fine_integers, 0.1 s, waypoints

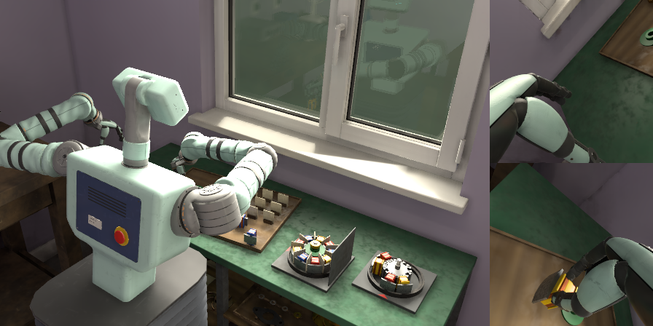R 439 214 868, 0 0 -100, 36 93 0, 8, tips 13 24 104, 13 53 105, 6 37 56. L 357 458 969, 0 0 -100, -100 0 0, 81, tips 13 10 103, 18 -89 104, 3 -90 105. Base. Camera -659 -840 1782, 71 50 -49, 58 -81 1
43891,21437,86801,5768,30849,-56,826,1306,2401,10410,1272,5281,10514,551,3693,5628,35675,45840,96922,22197,-22202,-41,8060,1273,1032,10332,1780,-8902,10426,346,-8951,10525,0,0,0

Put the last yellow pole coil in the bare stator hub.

44493,17928,90421,7881,30386,-66,0,1590,4845,9436,1729,2864,9471,547,3690,5520,35730,45829,96910,22211,-22208,-22,8060,1273,1032,10332,1781,-8902,10426,346,-8951,10525,-9,-51,1
